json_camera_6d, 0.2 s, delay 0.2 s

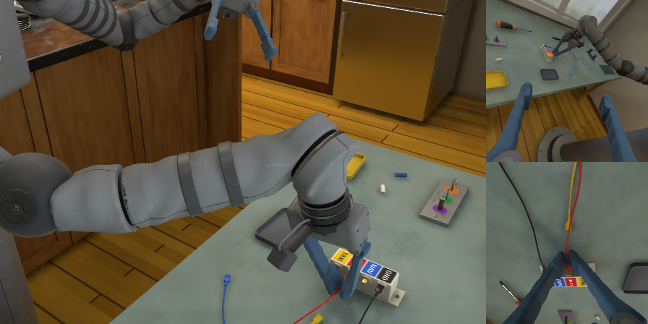R 145 182 739, 24 76 60, -81 -19 56, 3. L -3 -238 998, 11 84 -53, -86 -19 -47, 124. Camera 571, 0 -86 -52
{"right": {"position": [0.145, 0.182, 0.739], "rotation": [-0.539, 0.619, -0.571, -0.807, -0.186, 0.560], "gripper": 0.003}, "left": {"position": [-0.003, -0.238, 0.998], "rotation": [0.496, -0.506, -0.706, -0.862, -0.188, -0.470], "gripper": 0.124}}

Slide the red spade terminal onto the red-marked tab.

{"right": {"position": [0.151, 0.167, 0.755], "rotation": [-0.532, 0.625, -0.571, -0.810, -0.179, 0.559], "gripper": 0.000}, "left": {"position": [-0.003, -0.238, 0.998], "rotation": [0.496, -0.506, -0.705, -0.862, -0.188, -0.471], "gripper": 0.124}}
